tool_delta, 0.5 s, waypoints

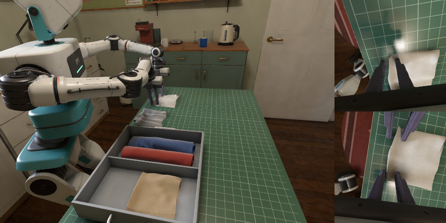R -100 492 971, 6 98 20, 98 -2 -20, 26. L -77 492 1077, -3 98 -21, 97 -2 -23, 27. Base. Camera 508, -3 50 87, 100 5 0

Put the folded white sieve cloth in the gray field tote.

R500504502500500500494 L500504502500500500494 B500500500
